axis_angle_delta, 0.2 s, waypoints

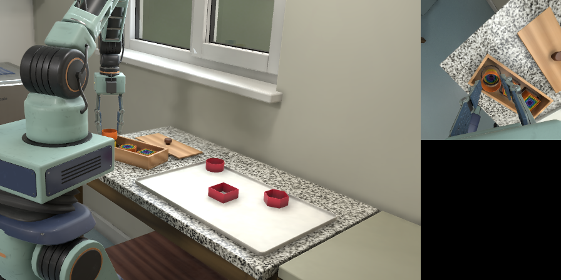R 501 243 88, -1 0 -100, 73 -68 -1, 52. Base. Camera -702 -750 557, 85 43 -31, 47 -88 6

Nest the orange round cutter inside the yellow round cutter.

position: 0.1 0.1 -0.9; gripper: 4.6
base: 0.0 0.0 0.0
